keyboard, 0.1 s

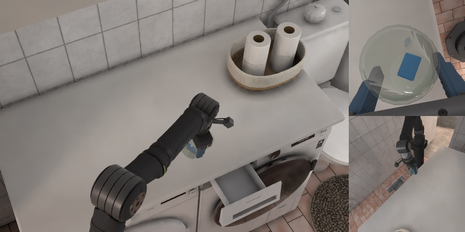R 54 1279 831, -9 99 10, 37 13 -92, 71. Camera 1441, -1 80 59, 100 1 0

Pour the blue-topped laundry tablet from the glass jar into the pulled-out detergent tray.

> d10 f12 s10 k1 j4 x10
